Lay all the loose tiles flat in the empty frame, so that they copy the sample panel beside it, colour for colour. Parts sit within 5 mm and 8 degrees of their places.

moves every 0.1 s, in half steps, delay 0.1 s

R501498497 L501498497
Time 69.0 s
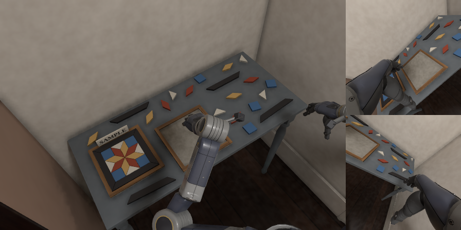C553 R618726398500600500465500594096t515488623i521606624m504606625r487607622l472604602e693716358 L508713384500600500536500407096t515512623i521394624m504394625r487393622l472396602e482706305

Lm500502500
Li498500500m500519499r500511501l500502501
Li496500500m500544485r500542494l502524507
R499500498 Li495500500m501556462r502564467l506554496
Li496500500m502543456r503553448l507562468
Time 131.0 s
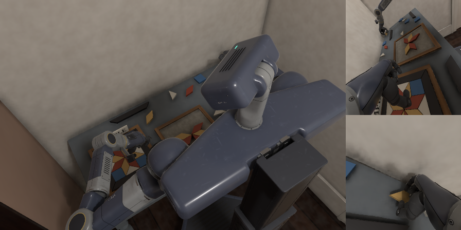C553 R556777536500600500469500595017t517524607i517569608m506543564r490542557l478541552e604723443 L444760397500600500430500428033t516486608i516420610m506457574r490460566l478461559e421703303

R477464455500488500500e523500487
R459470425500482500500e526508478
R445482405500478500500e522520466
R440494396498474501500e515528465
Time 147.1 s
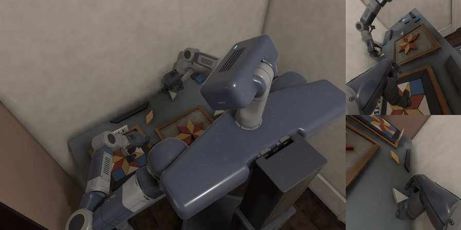C553 R479775491500600500405500470023t516520607i516573608m506544574r490540566l479539560e564714455 L444760396500600500430500428033t516486608i516420610m506457574r490460566l478461559e421703303

R501520497
R501516497
R502510499t500501499i500499499
R502504499t501504499i501496499r500500499l500500499
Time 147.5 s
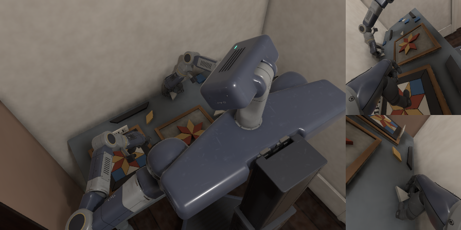C553 R479780491500600500404500471023t516520607i516573608m506544574r490540566l479539560e563716454 L444760396500600500430500428033t516486608i516420610m506457574r490460566l478461559e421703303

Rt500501500i500499500r499500500l500501500
R504500499t500503500i500497499r500500499l500500499
Ri500497500r500500501l500500501
Rt501504500i501495500
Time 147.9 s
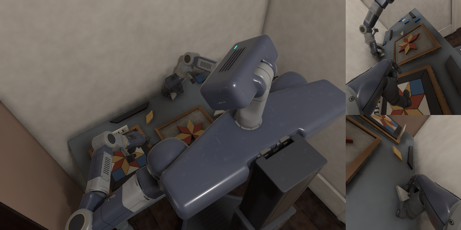C553 R479781491500600500404500471019t517523606i517570607m506544574r490540565l479539559e562717453 L444760396500600500430500428033t516486608i516420610m506457574r490460566l478461559e421703303

Ri500498500
Rt500501499r500500499l500500499
Rt500504498i501496498m500500497r500500497l501500497
Rt500506498i501493497
R501496497m500500497r500500497l501501497
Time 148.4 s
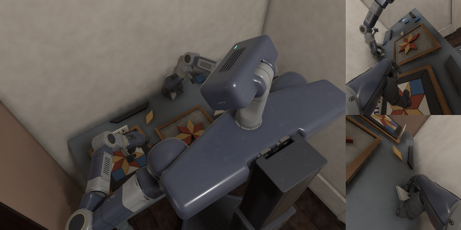C553 R480781491500600500404500471017t517524606i517569607m506544572r490540564l479539558e562717454 L444760396500600500430500428033t516486608i516420610m506457574r490460566l478461559e421703303

R501492497t500508498i501492497m500500497r500500497l501500497
R502488499m500500497
R502480499i501492497m500500497r500500497l500500498
R501480497t501508497m500500497r500500497l500500498
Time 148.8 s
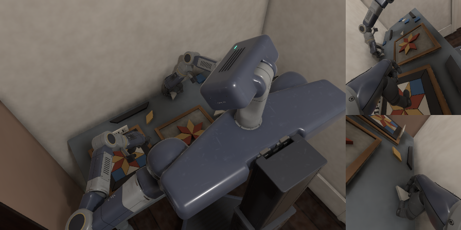C553 R479780491500600500404500471017t517524607i517569607m506544569r490540561l479539555e563716454 L444760396500600500430500428033t516486608i516420610m506457574r490460566l478461559e421703303

hold
Rm500500497r500501497l500501498
hold
Rt500506498i501494498m500500497l500501498
R503490497500504500500t500503499i501496499m500501498r499501499l500501499
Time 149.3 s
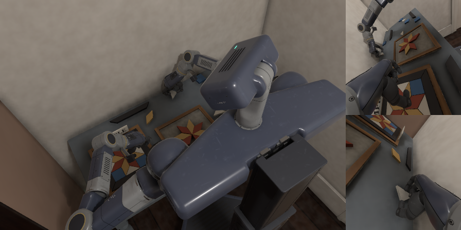C553 R479778491500600501404500471017t517524607i517569607m506544565r490541557l479540552e563716454 L444760396500600500430500428033t516486608i516420610m506457574r490460566l478461559e421703303

R505476490500512500500m500501500r499502500l500501500
R510468475500522500500m500500501
R515468454500536500500r500501501e570510499
R519474435500546500500t499504499
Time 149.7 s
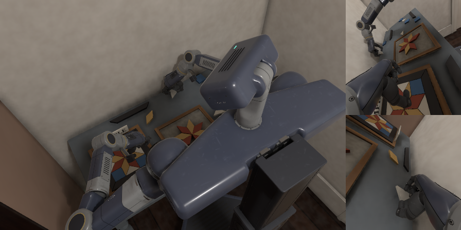C553 R480774488500600500402500480017t517524607i517569608m506545564r490542557l478541552e569717454 L444760396501600500430500428033t516486608i516420610m506457574r490460566l478461559e421703303

R520486422498554501500t500505498i501495498
R519492418498558501500t500506498i501494498m500500499r500501499
R517496419498560501500i501493498l500500499
R518498423500562500500t501507497i501492497m500501499
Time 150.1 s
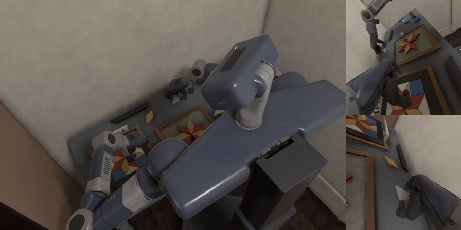C553 R484770473501600500402500518017t517524607i518569608m506544564r490542558l478542552e585721451 L444760396500600500430500428033t516486608i516420610m506457574r490460566l478461559e421703303

R519498425500562500500t501508497r500500499
R519498425500562500500
R519502425499560498500
R520504427499554498500e469542458
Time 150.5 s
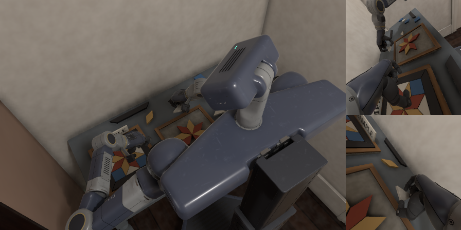C553 R488770456500600500420500560017t517524607i518569608m506545563r490543556l478542551e587733441 L444760396501600500430500428033t516486608i516420610m506457574r490460566l478461559e421703303

R518510434499544498500e472534464
R515516449499534498500e476526470
R511522466499522498500
R506518483501512497500t500507497i501493497m500500499
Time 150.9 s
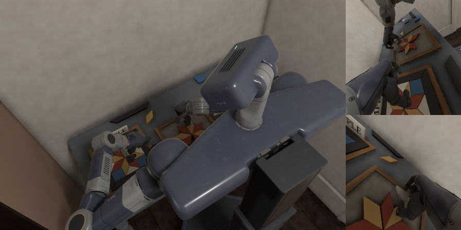C553 R491772442499600500445500584017t517524607i518569608m506545563r490543556l478542551e582741432 L444760396500600500430500428033t516486608i516420610m506457574r490460566l478461559e421703303

R504510494t500504498i500495498
Ri500496499m500499500
Rm500499502r500500501l501500501
Rt500503499
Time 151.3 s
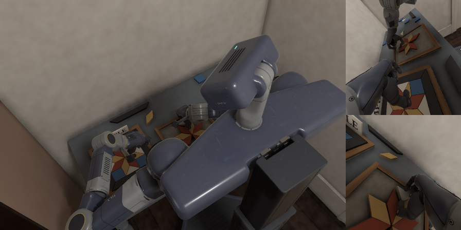C553 R492774440500600500450500587017t517524607i517569608m506545562r490543556l478541551e581742431 L444760396501600500430500428033t516486608i516420610m506457574r490460566l478461559e421703303

hold
hold
R504504500
R504508500
